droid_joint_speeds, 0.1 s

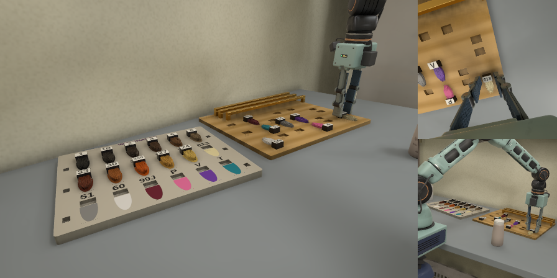R joints 33 43 -9 81 9 55 -37, 491 -362 38, 3 0 -100, -13 -99 0, 36. Torso joints 352. Base. Camera 156 405 275, 73 -56 -40, -62 -78 -4

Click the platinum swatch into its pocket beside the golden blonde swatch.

[0.02, 0.01, 0.02, -0.01, -0.01, 0.01, -0.08, 1.00, 0.000, 0.000, 0.000, 0.00]
